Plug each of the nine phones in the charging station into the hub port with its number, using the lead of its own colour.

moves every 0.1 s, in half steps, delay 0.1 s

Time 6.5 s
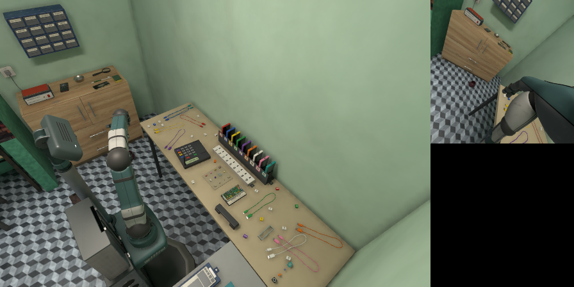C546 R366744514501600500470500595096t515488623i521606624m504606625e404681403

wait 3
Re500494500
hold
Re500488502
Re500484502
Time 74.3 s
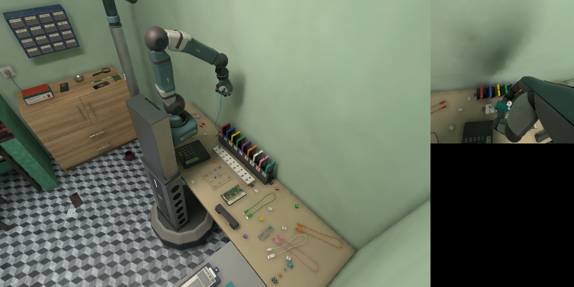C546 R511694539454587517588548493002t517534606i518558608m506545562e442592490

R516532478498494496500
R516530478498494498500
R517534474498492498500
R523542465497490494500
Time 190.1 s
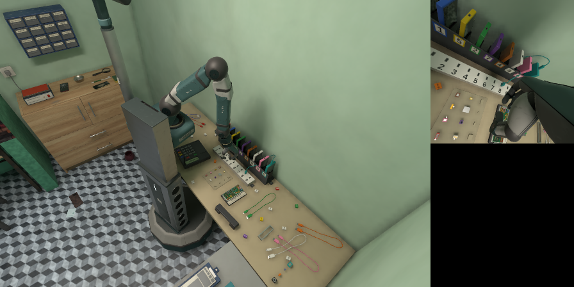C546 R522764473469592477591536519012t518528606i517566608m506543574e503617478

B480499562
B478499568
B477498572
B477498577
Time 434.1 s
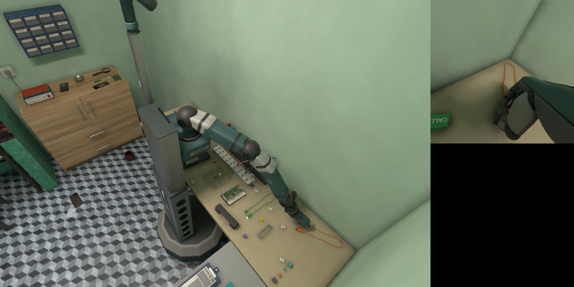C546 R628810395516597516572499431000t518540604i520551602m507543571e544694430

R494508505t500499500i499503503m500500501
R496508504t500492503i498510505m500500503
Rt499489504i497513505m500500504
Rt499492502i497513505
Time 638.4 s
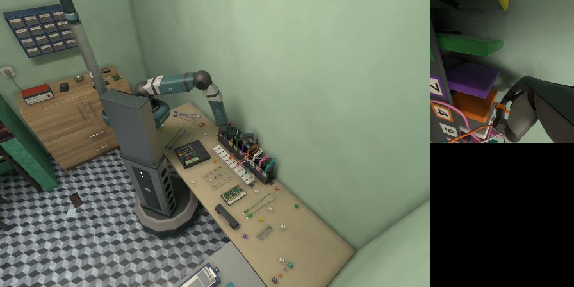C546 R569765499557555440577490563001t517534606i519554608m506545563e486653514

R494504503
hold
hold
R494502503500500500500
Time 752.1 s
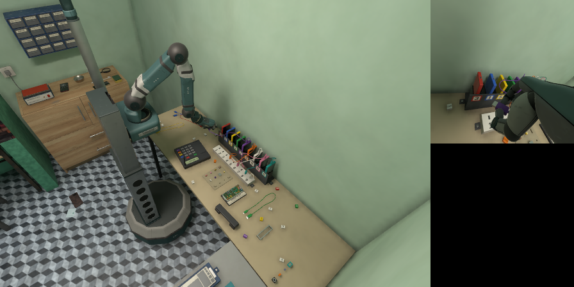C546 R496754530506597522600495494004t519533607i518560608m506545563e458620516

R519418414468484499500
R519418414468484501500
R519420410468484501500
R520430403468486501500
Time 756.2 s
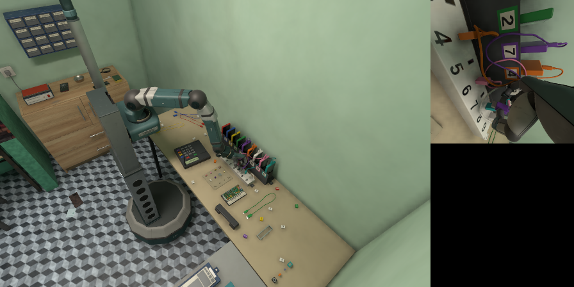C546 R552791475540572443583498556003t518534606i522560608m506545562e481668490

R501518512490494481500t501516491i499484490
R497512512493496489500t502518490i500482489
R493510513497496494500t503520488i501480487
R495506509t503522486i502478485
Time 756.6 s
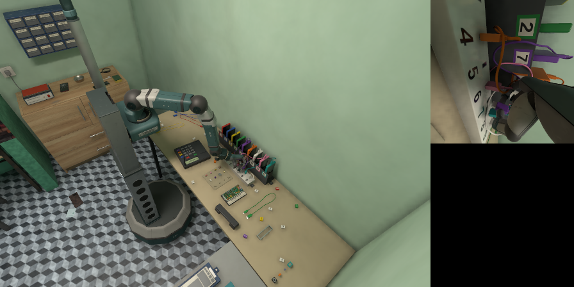C546 R552795478551563441579492560003t517534606i521560609m506545562e481676492

R498502504t503525483i504476482
Rt503525483
Rt502523485i505478485
Rt503525483i506476483
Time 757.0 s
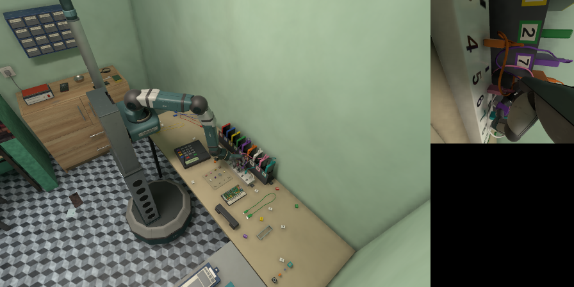C546 R552795479552562442579491561003t518534607i518559608m506545562e481677492

hold
Rt502522486i505479486
Rt501519489i504482489m500501499
Rt501515492i503486492
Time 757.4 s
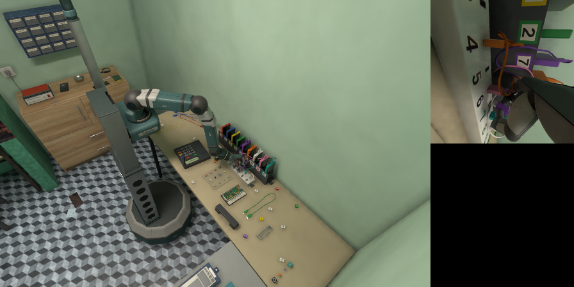C546 R552795479552562442579491561003t519534607i518559609m506545562e481677493

Rt500513493i502487493
Rm500499500
R498502500
R494504503
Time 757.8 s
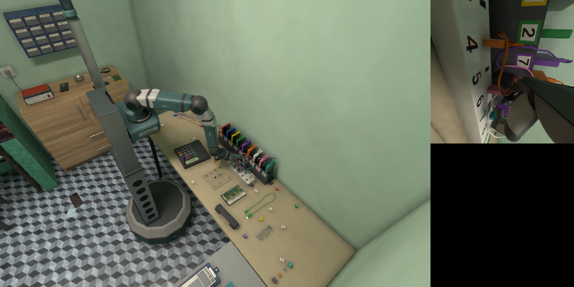C546 R552795479552562442579491561004t518534607i518559609m506546561e481677493

R490506503
R490506501t501516491i503485491m500500501
R496508496t502518489i504483489
R507506493t502520487i504481487
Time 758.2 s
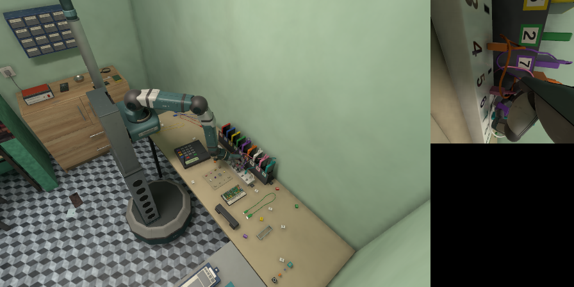C546 R550796480552562442579491561003t518534607i518559609m506545562e481677493

R515502488t502523486i504479485
R517500488500502500500t502525484i505477483
R519500488500502500500t503525483
R515500488t502521487i504479486
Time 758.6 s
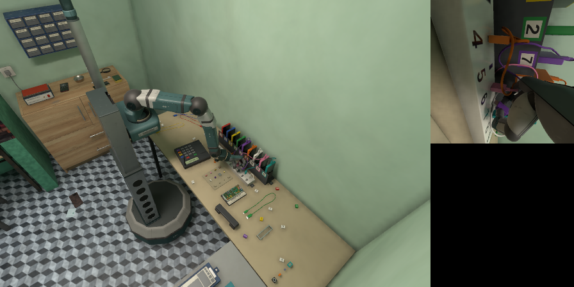C546 R552797478552562441579491560002t518535606i518559609m506545562e481678492

R511500491t502517491i504482489m500501498
R502500498t501513494i502486492
R492500505t501511494i502487492m500500499
R489498507m500499501
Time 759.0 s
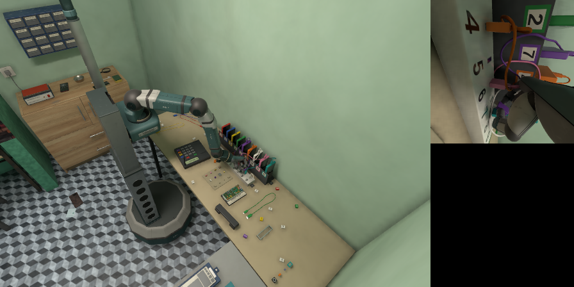C546 R554797476551562441580491560003t518535606i519559609m506546561e481679491

R489498507500498500500t502513493i501486491
Rt502512494i503487492
R498500502m500500501
hold
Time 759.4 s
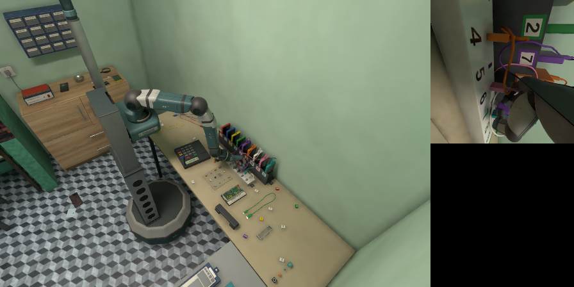C546 R552797478552562441579491560003t517534606i518559609m506545562e481678492

hold
Rt503515493i501485491
Rt503517491i501483489
Ri502484490
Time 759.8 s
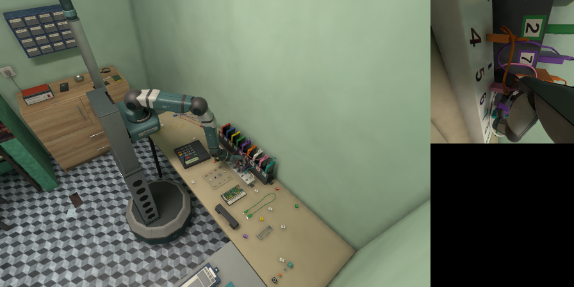C546 R552797478552562441579491560003t517534606i520559609m506545562e481678492

Rt502512494i503487493
hold
hold
Rt502514493i499486491
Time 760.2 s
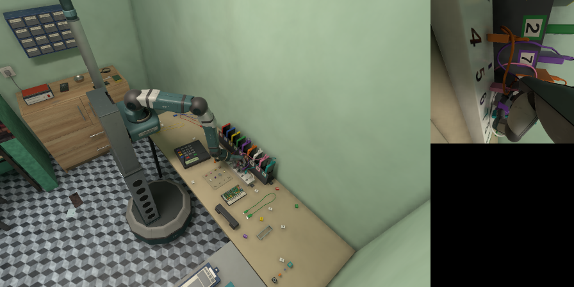C546 R552797478552562441579491560002t517534606i522559609m506545562e481678492

Rt503516491i498484489
Rt504518490i500483488
Rt503514493i501486491m500500499
R500494498t503512495i501487493
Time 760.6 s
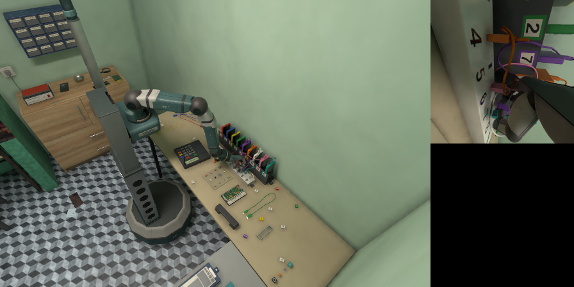C546 R552797478552562441579491560002t516535606i520559609m506545562e481678492

R500478496500500502500
R500462496503502506500m500500501
R498448496508504515500
R490440499510506521500
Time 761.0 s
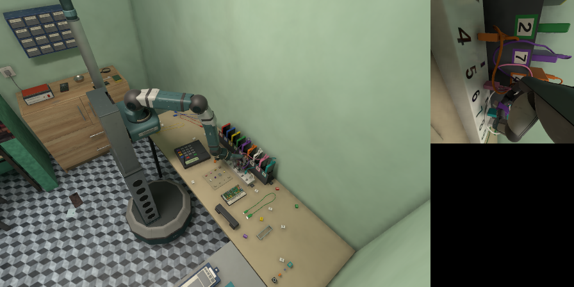C546 R552791477549565442580493559003t517534606i518559609m506545562e481669491

R485440508512504521500t502515493i503485491
R482448516510504517500t502514493i503486491
R482462522507500511500t502516492i503484490
R486476520t502513493i502486491m500500499
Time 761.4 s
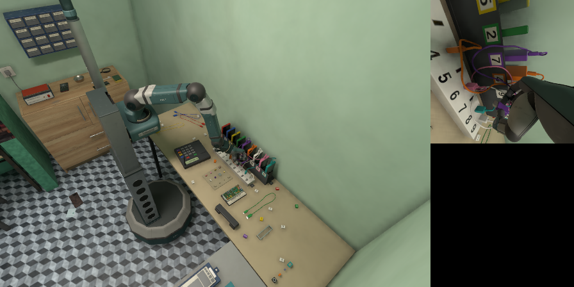C546 R549781479538574445582499557003t517534606i519559609m506545563e479656492

R493488513502500502500t502512494i502487492
R499494506
hold
R498500500
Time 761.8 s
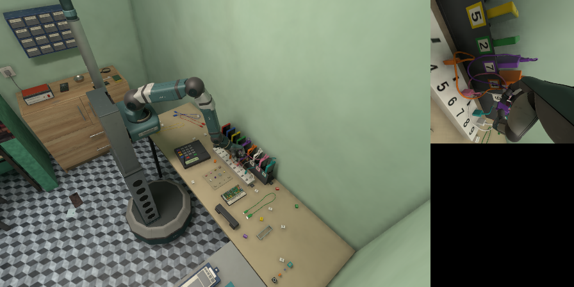C546 R547777482537577447582500557002t517534606i522559609m506545562e477651494

hold
hold
hold
R475488507506504503500
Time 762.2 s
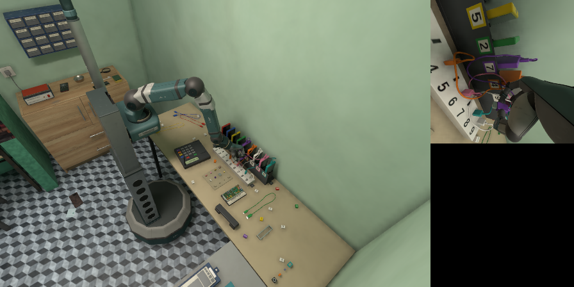C546 R547777482537577447582500557002t516535606i524558609m506545562e477651494

R447474514513508509500t505512494m500500501
R424468526517512512500t505513493i497486491
R414472539523514512500t505516492i498484490
R418488559525512511500t505518490i499482488
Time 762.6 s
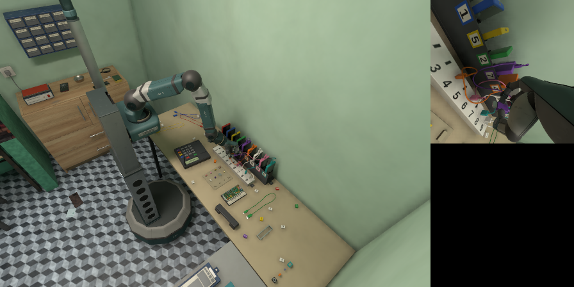C546 R534772487528584454586499551002t517535606i522559609m506545563e474643495

R426506576525510511500t504521488i503480486
R429514586526508513500t503523486i505478485
R431516588526508513500t503525484i506477483
R433516587524506514500t503524484
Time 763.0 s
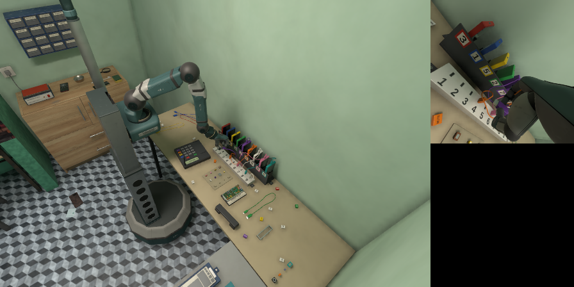C546 R517774504518593469590498544002t519535606i518559609m506545563e472637503

R433520589524506514500
R437526593522504514500
R443536592519502512500
R457554587517500510500
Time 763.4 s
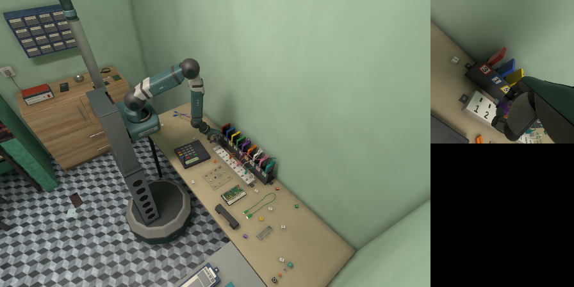C546 R503779524508598484591499541002t520536605i518559609m506545563e471638515

R469568584515500508500
R476576581515500506500
R480576575513500505500
R484566560511498505500t502523485i506476482
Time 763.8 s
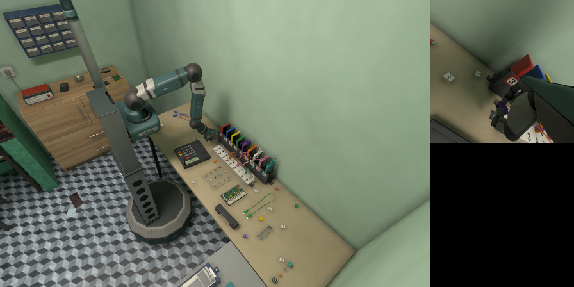C546 R497794542502600495592500540001t520536605i518559609m506545563e473651529

R488556543506500503500
R495544525504500502500
R497534510t501522487i505477484
R498528504t501520488i505479485
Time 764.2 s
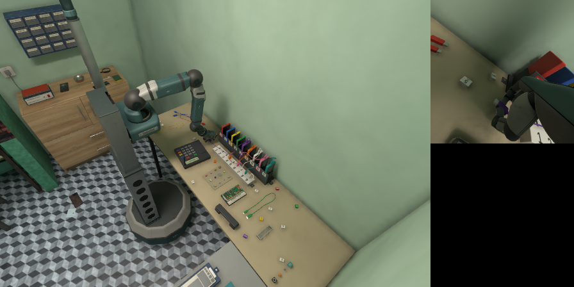C546 R495806550500600500591500541002t519536605i518559609m506545563e474666536

R500524502t500516491i504482488m500501498
R498514500t500512494i503485491
R500504500t500511495i503487492m500500499
Rt500511495
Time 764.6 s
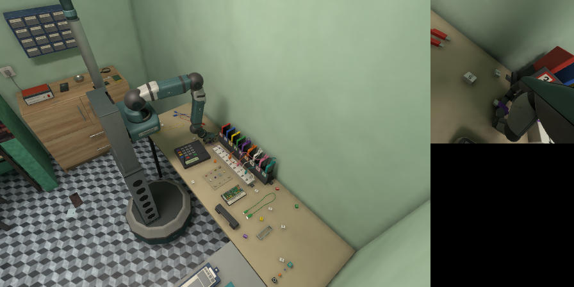C546 R495810550500600500591500541003t518535606i519559609m506546561e474669537

hold
hold
hold
Rt502509496i499489494m500500501
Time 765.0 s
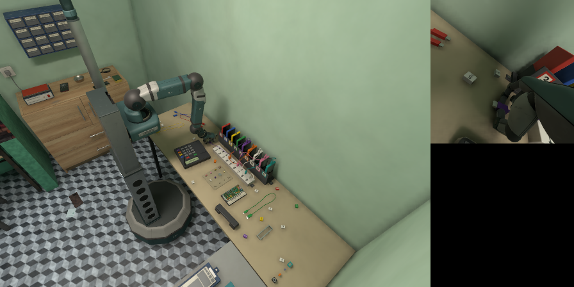C546 R495810550500600500591500541002t516535606i522559609m506545561e474669537

Rt501503499i499496498
Rt500499500i500501500m500500499
Rt500497500i501503500m500500499
Rt500495500i501505500
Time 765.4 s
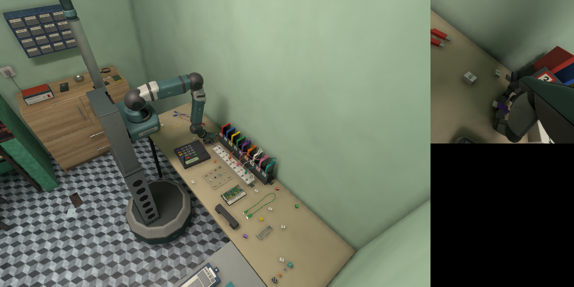C546 R495810550500600500591500541005t516533607i522560609m506545561e474669537

Rt500491500i499509499m500499505
Ri497507499m500498507
Rt501498500i496503499m500499506
Rm500500506
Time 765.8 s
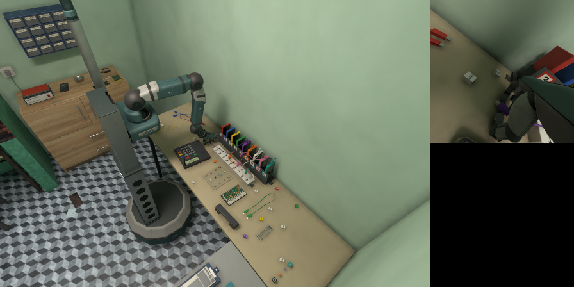C546 R495810550500600500591500541016t516525606i520568608m506544566e474669537

Ri498499500m500500506
Rm500500506
Ri499500500
R500494500
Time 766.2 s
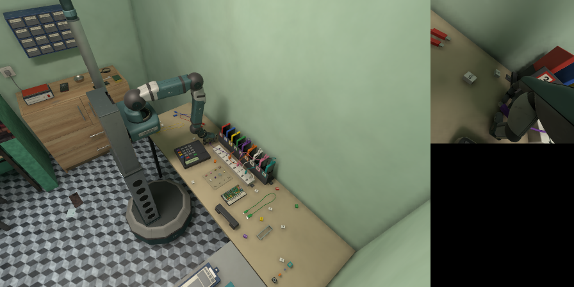C546 R495810550500600500591500541014t517526606i518568608m506544574e474669537

R500468498
R501438490500502500500
R501418470500508500500
R501408452500512500500
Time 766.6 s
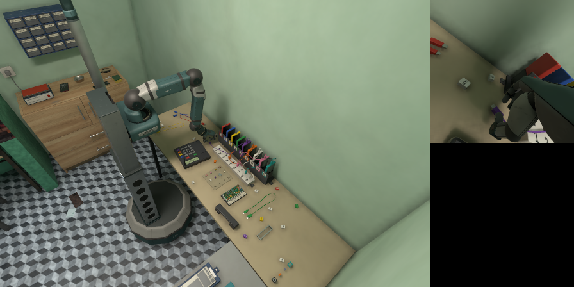C546 R495801548500600500592500540014t517526606i517568608m506544574e474662536

R502406441500514500500
R503408435500516500500
R517422428498520500500
R536438418498522500500
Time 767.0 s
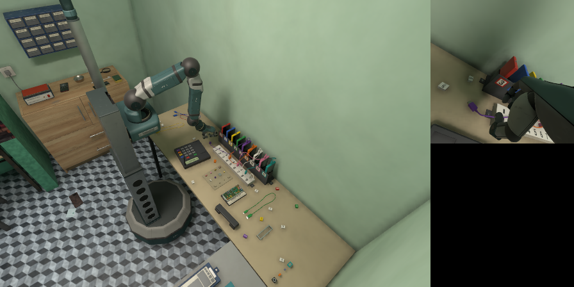C546 R496779533501600500596499527014t517526606i517568608m506544574e470638522

R553462412496522500500
R565480411496520500500
R571488408496520500500
R571490408496518498500
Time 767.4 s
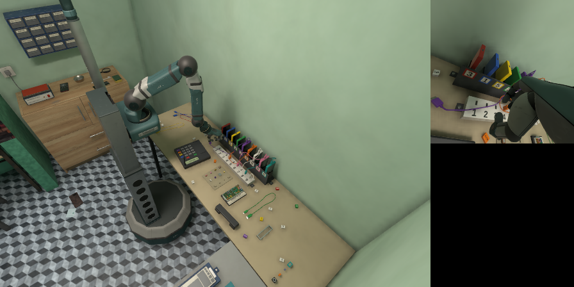C546 R507773517500600498599500513014t517526606i517568608m506544574e469633511

R571490408496516498500
R571492408496516500500
R571492410496514500500
R571498412496512498500
